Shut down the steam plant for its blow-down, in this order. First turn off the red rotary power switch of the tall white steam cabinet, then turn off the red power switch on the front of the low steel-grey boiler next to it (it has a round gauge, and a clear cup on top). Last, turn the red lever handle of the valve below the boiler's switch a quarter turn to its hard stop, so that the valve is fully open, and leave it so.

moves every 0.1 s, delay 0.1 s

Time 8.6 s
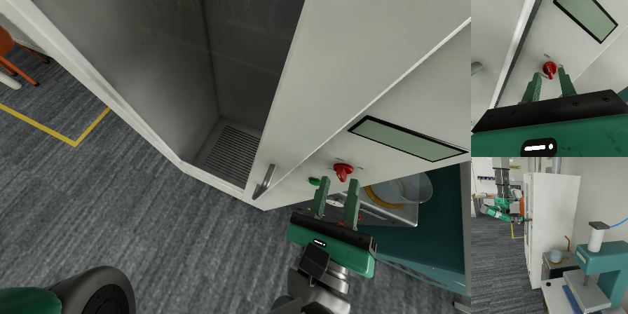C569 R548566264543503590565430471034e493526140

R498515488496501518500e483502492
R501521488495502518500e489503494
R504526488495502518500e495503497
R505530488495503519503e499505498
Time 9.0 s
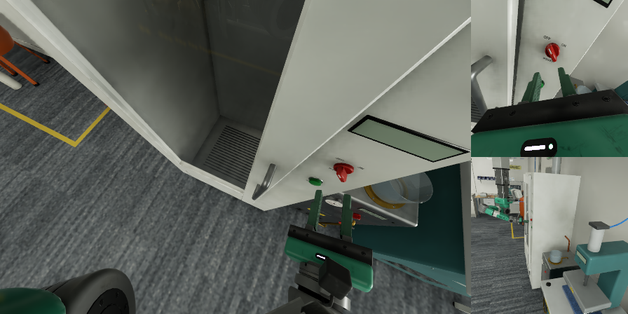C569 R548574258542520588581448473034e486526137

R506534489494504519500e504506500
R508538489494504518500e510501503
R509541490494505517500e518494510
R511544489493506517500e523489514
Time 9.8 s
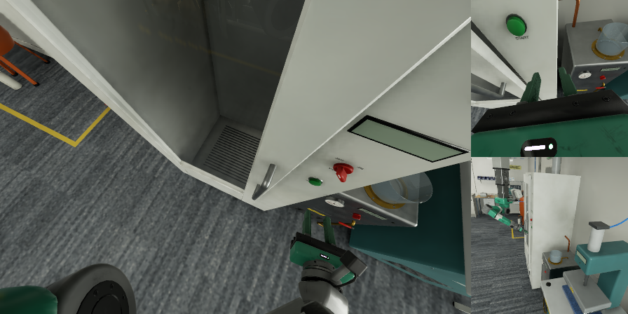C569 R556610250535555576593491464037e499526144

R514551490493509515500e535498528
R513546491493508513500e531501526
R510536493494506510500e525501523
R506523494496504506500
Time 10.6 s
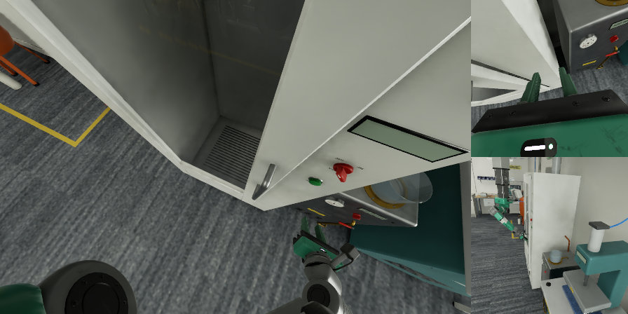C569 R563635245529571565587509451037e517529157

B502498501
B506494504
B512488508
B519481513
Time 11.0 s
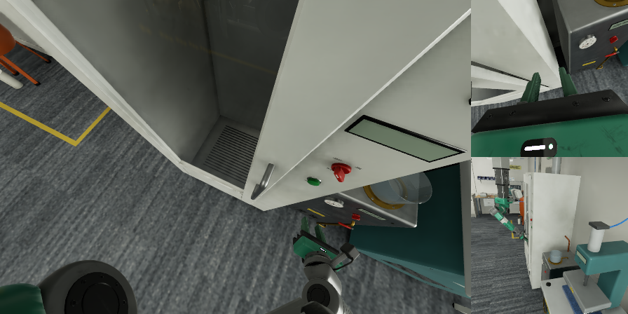C569 R563635245529571564587509451037e516528158

B525474517
B529468521
B533463524
B537458527
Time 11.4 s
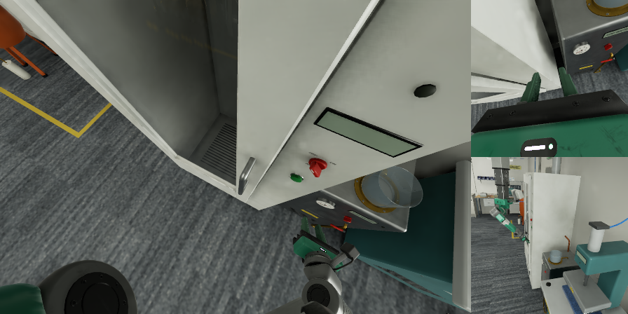C569 R563635245529571564587509451037e514528159

B540454530
B542450532
B541447532
B540444533
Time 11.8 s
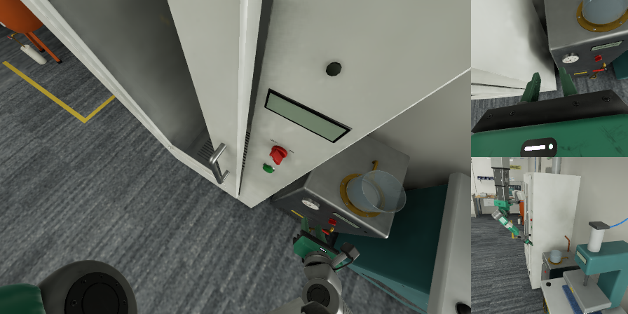C569 R563635245529571564587509451037e513528159

B539443533
B537444533
B534446531
B531448530
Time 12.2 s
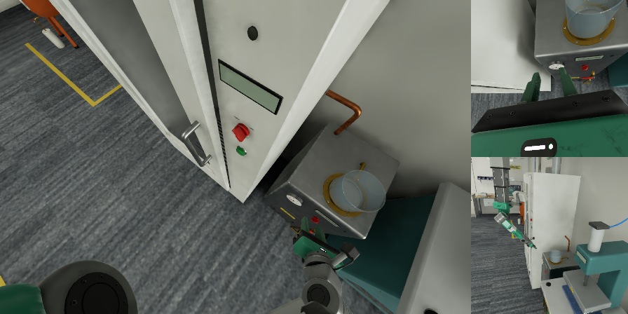C569 R563635245529571564587509451037e514528159

B528450528
B524455525
B519462520
B515468517
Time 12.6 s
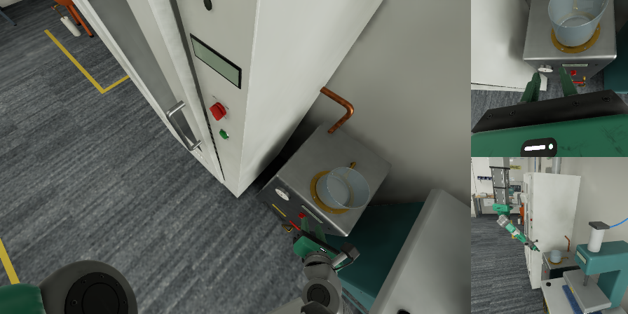C569 R563635245529571564587509451037e515528159

B511476513
B508483509
B504492505
hold
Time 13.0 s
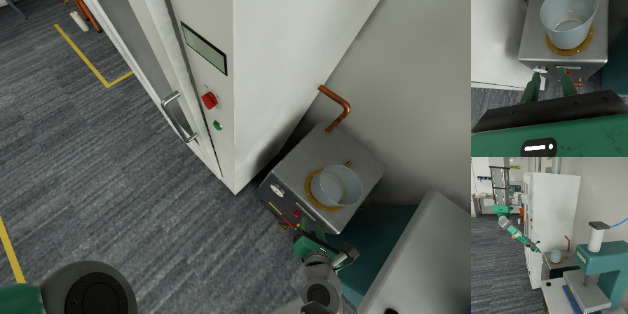C569 R563635245529571564587509451037e517529158

hold
hold
hold
hold
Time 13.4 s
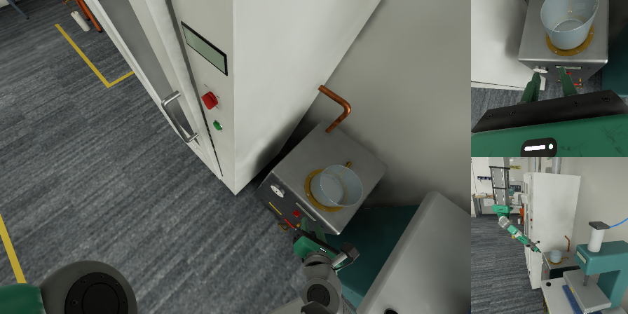C569 R563635245529571564587509451037e517529158

hold
R500503500
R500508500e500508500
R500513500e499513500
R500517500e499517500
R500520500e500521500
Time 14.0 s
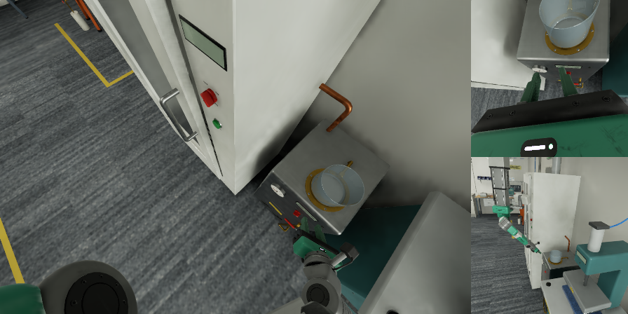C569 R563635245529571564587509451037e517529158

R500525500e501525500
R500528500e502526501
R500526500e501525501
R500522500e500522500
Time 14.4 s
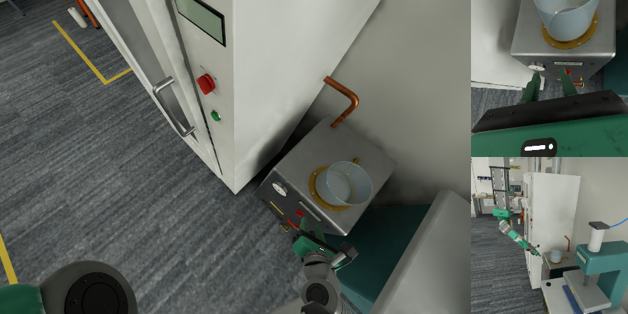C569 R563637245529571564587509451037e518530158

R500521500e500521500
R500521500e500520500
R500522500e500521500
R500522500e500522500
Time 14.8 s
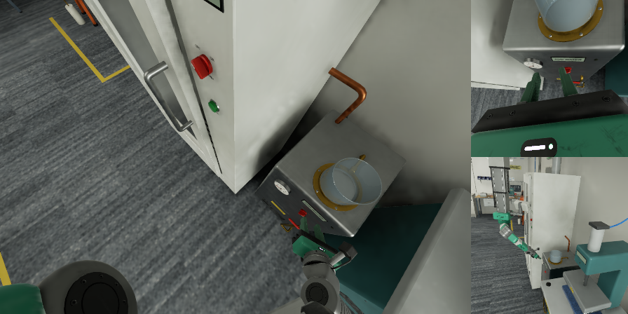C569 R563637245529571564587509451037e518530158

R500522500e500522500
R500522500e500521500
R500522500e500521500
R500521500e500521500
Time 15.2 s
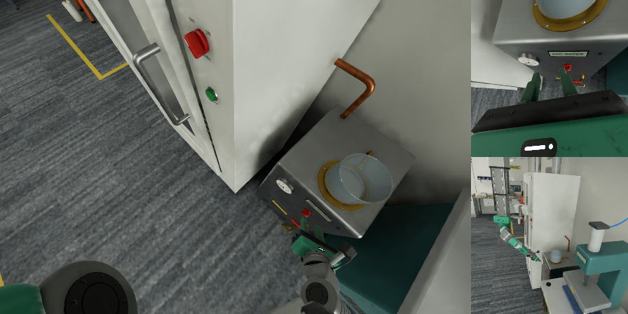C569 R563637245529571564587509451037e518530158

R500521500e500521500
R500520500e500520500
R500519500e500519500
R500519500e500519500
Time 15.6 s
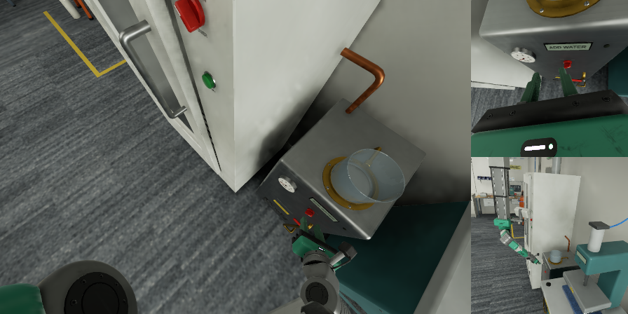C569 R563637245529571564587509451037e518530158

R500519499e500519500
R500518500e500518500
R500518500e500518500
R500518500e500518500
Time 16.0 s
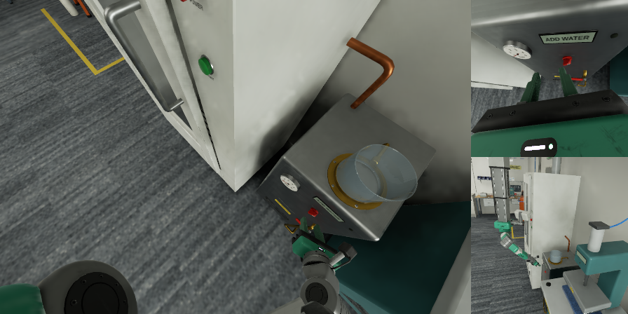C569 R563637245529571564587509451037e518530158

R500515500e499515500
R500510500e498511499
R500504500e498506499
Re499502500
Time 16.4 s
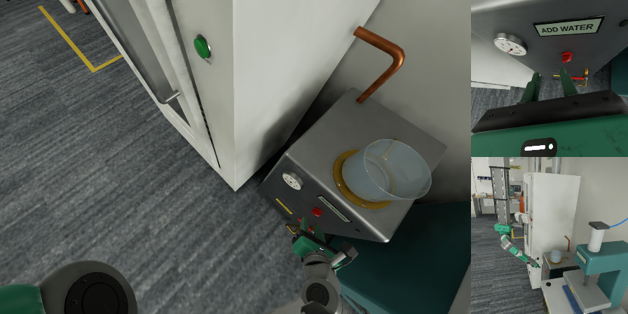C569 R563636245529571564587509451037e517529158

hold
hold
hold
R501501500503503499500
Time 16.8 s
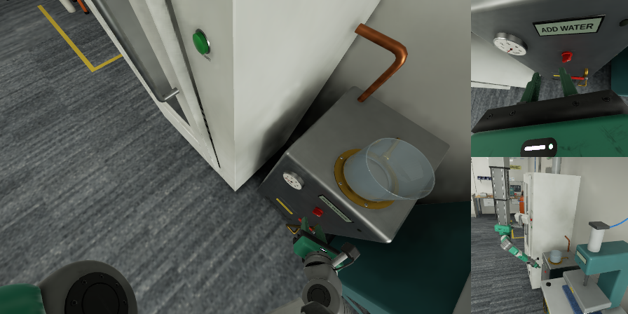C569 R563635245529571564587509451037e517528158

R502502501506506499500
R502503501510508499500
R503503502513510498500
R504504501515512498500
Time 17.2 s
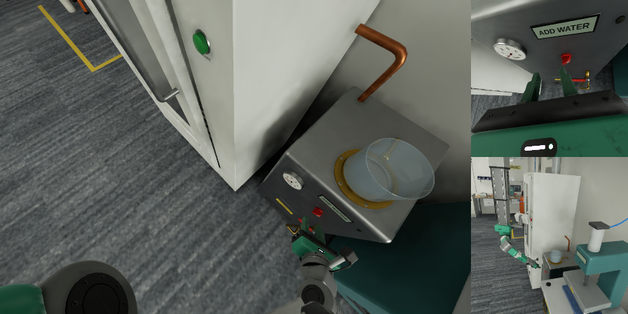C569 R564635245535565568583513445037e515533154

R504505502515512498500
R504506502515511498500
R504507501516511499500
R505508501517511500500e469557486
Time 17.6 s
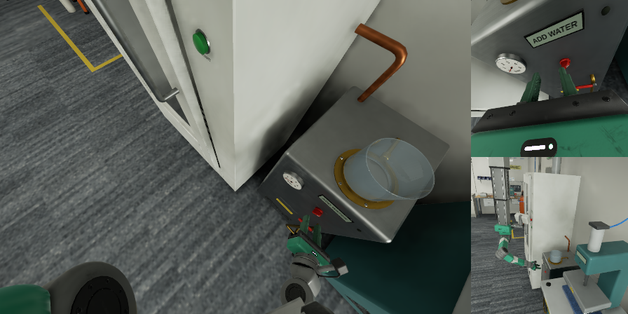C569 R565637246549548573573523436037e508551146

R505509501517511500500e466559492
R506510501517510500500
R505512501517510500500
R505515500517509501500
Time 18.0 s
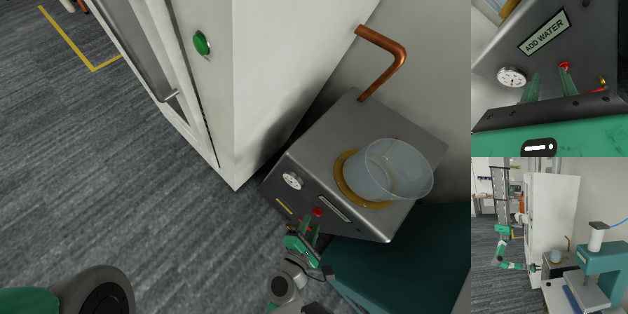C569 R568642247560529574563540433037e493578142

R507516501517508501500
R508519501517507502500
R508522501517507502500
R507520500515505502500
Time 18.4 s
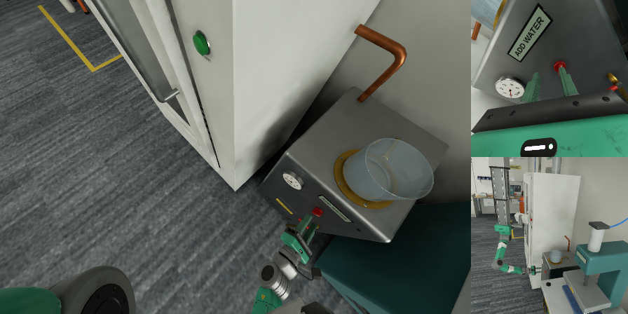C569 R571649247569512572554558439037e490591147

R505517500512503502500
R504511500507502501500
R502507500504502501500
hold
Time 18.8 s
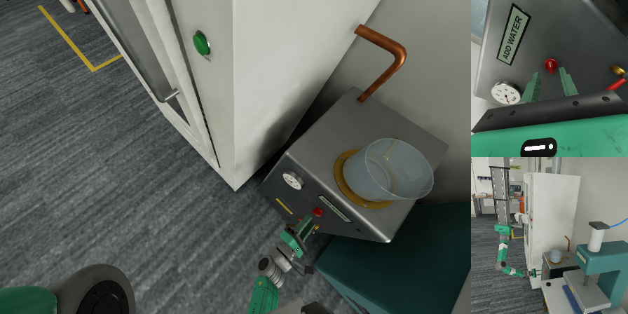C569 R573656247572500569549570448037e493598154

R500502500
hold
hold
hold
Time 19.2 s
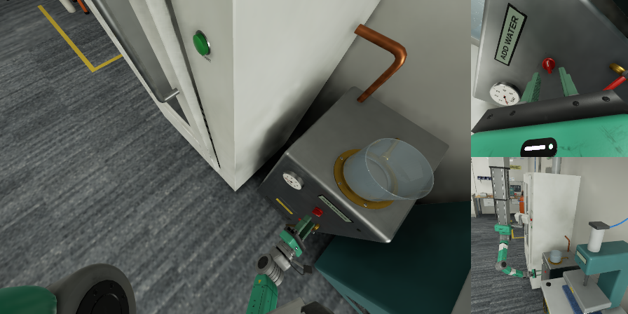C569 R573657247573500568548571448037e493599154

R506499505
R512499511
R515499514
R514500513
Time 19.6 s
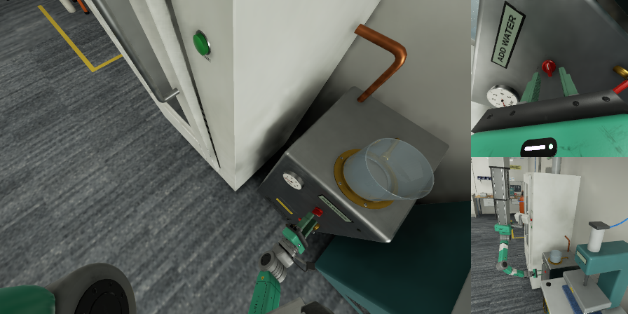C569 R576657250573500568548571448037e495600156

R511500510
R508500508
R505500503500500500500
R501500500
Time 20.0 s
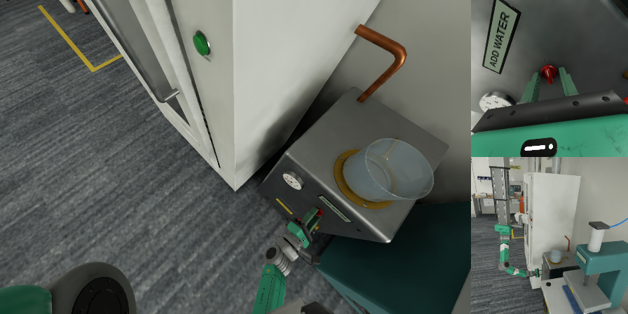C569 R581657254573500568548571448037e498602160

hold
R499500500500500500463
R500500501
hold
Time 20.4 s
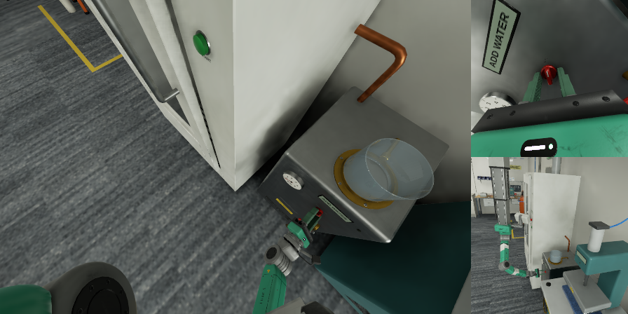C569 R581657254573500568548571448021e499601160

hold
hold
hold
R501501500492500493500
R501501500483500484500
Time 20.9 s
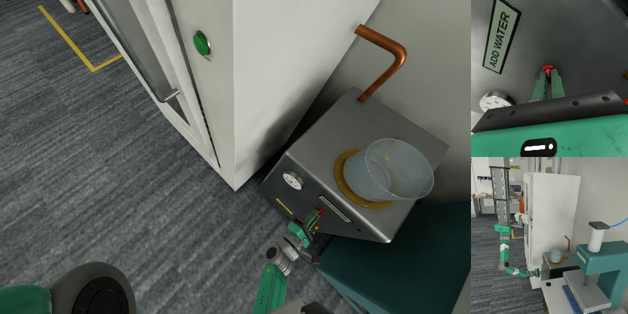C569 R581656254573500568549569448009e499602160

R501500500473500475500e491508499
R501500500465500467500
R501500500461500463500
R500500500462500463500e485511502
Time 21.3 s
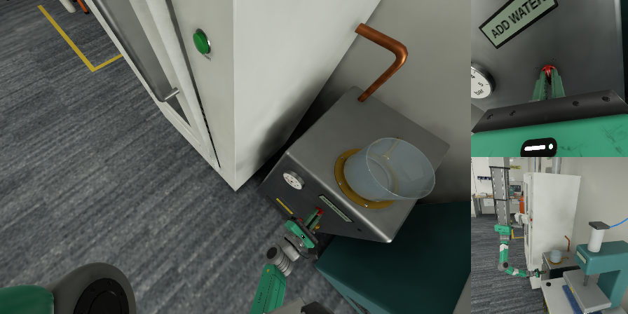C569 R581656254573500569568516428009e496604160

R500500500463500464500
R500500500465500466500
R500500500470500471500
R500500500478500478500
